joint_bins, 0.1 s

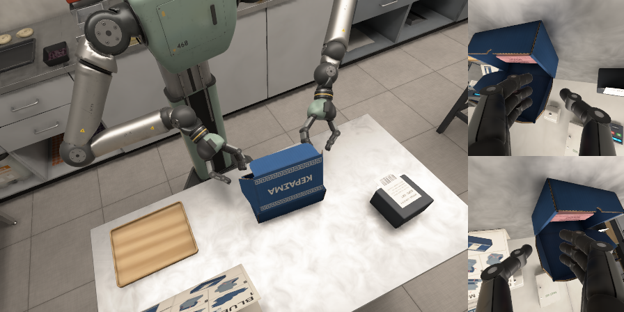R joints 25 48 -88 138 60 -60 -65, 441 -97 135, 77 24 -59, -19 97 14, 44, tips 0 -32 145, 23 30 146, 0 30 146, -23 30 146. L joints 77 75 -117 124 1 -13 -10, 511 188 134, 60 -57 -56, 60 78 -16, 45, tips 0 32 145, 23 -30 147, 0 -30 147, -23 -30 147. Torso joints 833. Base. Camera 896 -281 867, -56 24 -80, 52 85 -11

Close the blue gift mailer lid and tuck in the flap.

110 110 144 118 140 143 96 89 128 128 128 128 128 128 128 128 128 128 128 128 117 120 126 128 153 114 112 91 128 128 128 128 128 128 128 128 128 128 128 128 127 128 128 128
